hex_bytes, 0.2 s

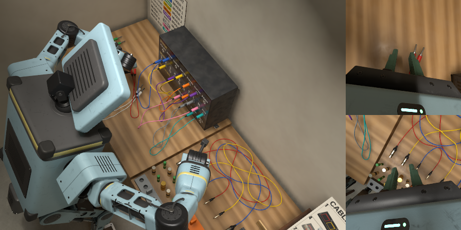R 159 1343 617, 7 93 37, 97 1 -23, 30. L -195 1452 1232, -18 82 55, 96 1 29, 29. Base. Camera 1519, 4 84 54, 100 -5 0

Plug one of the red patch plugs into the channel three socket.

800800800800800800BAA7E494C8E0800800800BBF800800800
